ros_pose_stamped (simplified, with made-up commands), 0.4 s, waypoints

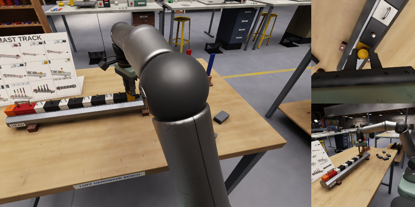R 545 154 952, 0 0 -100, 82 57 0, 27. Base. Head -10 41. Camera 16 136 1331, 74 -13 -66, -17 -99 0
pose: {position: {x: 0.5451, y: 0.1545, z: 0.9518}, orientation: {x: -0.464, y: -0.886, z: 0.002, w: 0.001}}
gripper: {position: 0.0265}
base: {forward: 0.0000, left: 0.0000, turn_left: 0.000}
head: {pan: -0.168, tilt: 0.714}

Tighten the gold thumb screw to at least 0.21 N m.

pose: {position: {x: 0.5453, y: 0.1545, z: 0.9525}, orientation: {x: -0.785, y: -0.619, z: 0.001, w: 0.002}}
gripper: {position: 0.0000}
base: {forward: 0.0000, left: 0.0006, turn_left: 0.000}
